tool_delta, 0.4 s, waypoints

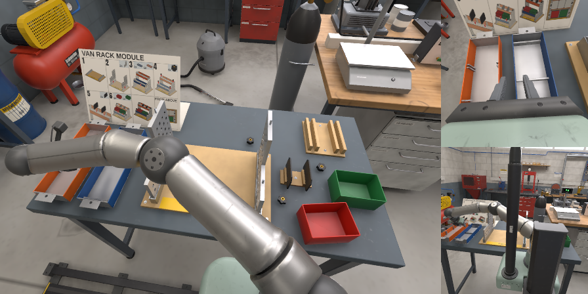R -446 592 446, 9 75 66, 99 0 -14, 36. Base. Camera 680, 0 78 63, 100 0 0

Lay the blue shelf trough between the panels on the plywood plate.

R480502573 B500500500
